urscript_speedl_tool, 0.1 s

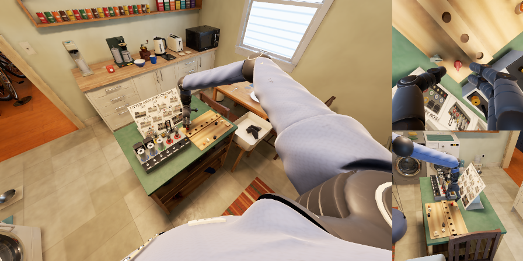R -66 791 766, 0 100 0, -11 0 -99, 50, tips 0 -37 177, 15 36 178, -15 35 178. Base. Head -17 49. Camera 1717, 1 76 65, 100 -1 0

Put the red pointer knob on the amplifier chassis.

speedl(in_tool([0.003, 0.000, 0.036, -0.01, 0.01, -0.09]), a=5)
rq_move(191)
set_thumb([0.000, 0.082, -0.002])
set_index([0.000, -0.077, -0.001])
set_middle([0.000, -0.080, 0.003])
set_base([0.000, 0.000, 0.00])
set_head([0.00, 0.00])
